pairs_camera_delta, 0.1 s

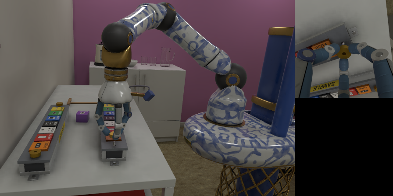R -91 93 631, -7 96 29, -66 17 -73, 20, tips 0 -17 147, 15 9 147, -17 10 147. Base. Camera 1214, 6 -96 -28

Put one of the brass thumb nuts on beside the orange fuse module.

position x=+0 y=+10 z=+4 grip=-14 thumb thumb_x=+0 thumb_y=+7 thumb_z=-3 index index_x=-9 index_y=-6 index_z=-4 middle middle_x=+9 middle_y=-5 middle_z=-4
